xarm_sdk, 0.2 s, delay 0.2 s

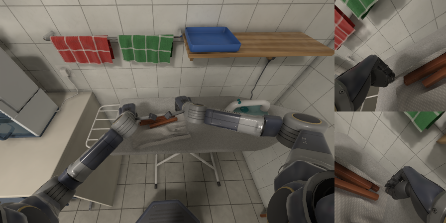R 576 -95 941, 27 4 -96, 95 14 28, 0, tips 15 39 125, 22 50 126, 5 48 125, -12 47 122, -28 48 109. L 542 136 945, 28 5 -96, -94 -17 -28, 0, tips 13 -40 125, 20 -48 125, 3 -48 125, -13 -47 122, -28 -49 109. Base. Camera 110 -6 1494, 64 -4 -77, -7 -100 0
right.set_servo_cartesian([576.3, -95.4, 941.3, 163.9, -0.1, 98.7])
right.set_gripper_position(0)
right.move_thumb(14.6, 38.6, 124.5)
right.move_index(21.9, 49.9, 125.5)
right.move_middle(4.6, 48.0, 124.6)
right.move_ring(-12.5, 47.3, 121.7)
right.move_little(-27.9, 48.4, 109.0)
left.set_servo_cartesian([541.7, 136.3, 944.8, -163.6, -0.3, -79.6])
left.set_gripper_position(0)
left.move_thumb(12.6, -39.9, 124.6)
left.move_index(20.5, -48.4, 125.0)
left.move_middle(3.3, -48.2, 125.2)
left.move_ring(-13.0, -47.4, 121.6)
left.move_little(-28.0, -48.5, 109.3)
base.move(0.0, 0.0, 0.0)

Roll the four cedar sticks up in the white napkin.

right.set_servo_cartesian([573.8, -96.6, 939.2, 163.4, 0.0, 98.8])
right.set_gripper_position(2)
right.move_thumb(18.5, 68.2, 110.2)
right.move_index(19.5, 34.4, 118.2)
right.move_middle(4.9, 41.3, 121.1)
right.move_ring(-12.5, 48.0, 121.7)
right.move_little(-27.7, 49.1, 109.0)
left.set_servo_cartesian([534.3, 135.3, 941.2, -162.2, -0.2, -79.6])
left.move_thumb(18.4, -70.8, 110.1)
left.move_index(19.3, -33.3, 118.2)
left.move_middle(4.7, -40.0, 121.1)
left.move_ring(-13.0, -47.9, 121.5)
left.move_little(-27.9, -48.5, 109.3)
base.move(-0.1, 0.2, 0.0)
